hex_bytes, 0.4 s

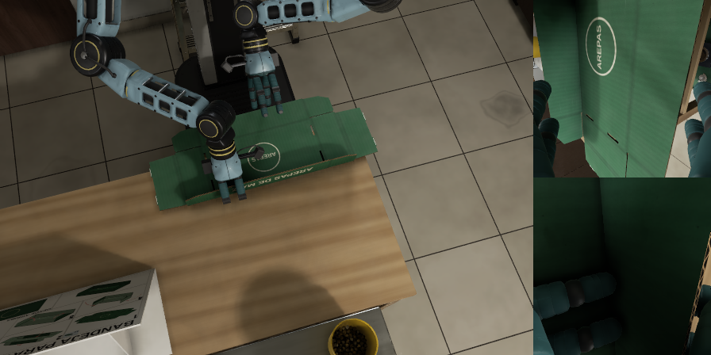R -81 1159 391, 13 85 -51, 22 -52 -82, 4, tips 19 -12 106, 19 9 106, -19 9 106, -19 -8 103. L -2 1116 616, 17 63 -76, -21 78 59, 112, tips 19 66 131, 19 -66 131, -19 -66 131, -19 66 131. Base. Camera 1165, 0 93 36, 100 0 0

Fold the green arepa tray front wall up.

8047E082C800800800FFF8008008008008008008008008008008008008157D99029147C2875000800800800800800800800800800800800800800800800
